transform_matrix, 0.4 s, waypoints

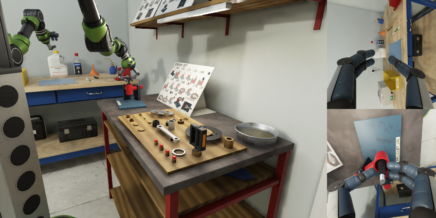R 668 -95 1003, -1 1 -100, -59 81 1, 22, tips 0 -20 130, 12 19 131, -12 19 131. L 610 414 1241, 90 33 -30, -29 -10 -95, 30, tips 0 24 145, 12 -23 146, -12 -23 146. Base. Camera -504 -705 1223, 91 29 -30, 31 -95 1
right matrix: -0.810 -0.586 -0.008 0.668 -0.586 0.810 0.008 -0.095 0.002 0.011 -1.000 1.003; gripper: 0.022; thumb: 0.000 -0.020 0.130; index: 0.012 0.019 0.131; middle: -0.012 0.019 0.131
left matrix: 0.341 -0.287 0.895 0.610 -0.940 -0.100 0.326 0.414 -0.004 -0.953 -0.304 1.241; gripper: 0.030; thumb: 0.000 0.024 0.145; index: 0.012 -0.023 0.146; middle: -0.012 -0.023 0.146
base: 0.000 0.000 0.000

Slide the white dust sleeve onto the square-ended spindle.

right matrix: -0.810 -0.586 -0.008 0.666 -0.586 0.810 0.008 -0.098 0.002 0.011 -1.000 1.035; thumb: 0.000 -0.020 0.129; middle: -0.012 0.019 0.130
left matrix: 0.341 -0.287 0.895 0.610 -0.940 -0.099 0.326 0.414 -0.005 -0.953 -0.304 1.241
